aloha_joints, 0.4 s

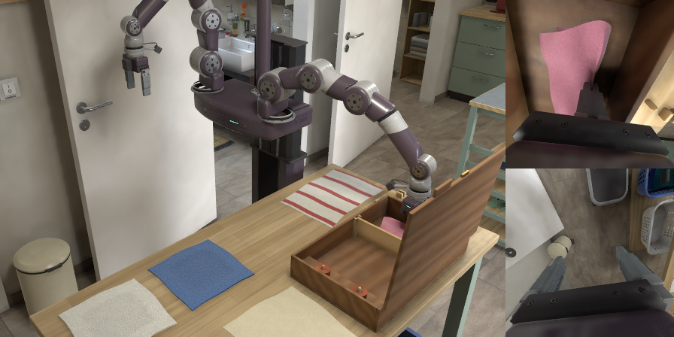R joints 14 -4 11 123 0 50 -14, 326 -251 335, 0 0 -100, 0 100 0, 94. L joints 100 68 23 44 0 44 -10, -29 707 28, 0 1 -100, -100 1 0, 2. Torso joints 852. Base. Camera 1235 1313 953, -61 -64 -47, -73 69 0
[1.742, 1.179, 0.400, 0.776, 0.005, 0.775, -0.182, 0.03, 0.236, -0.061, 0.191, 2.144, 0.001, 0.869, -0.237, 1.00, 0.852, 0.000, 0.000, 0.000]

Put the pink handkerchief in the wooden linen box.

[1.742, 1.180, 0.399, 0.775, 0.004, 0.776, -0.182, 0.22, 0.236, -0.062, 0.191, 2.144, 0.001, 0.869, -0.236, 1.00, 0.852, 0.000, 0.000, 0.000]
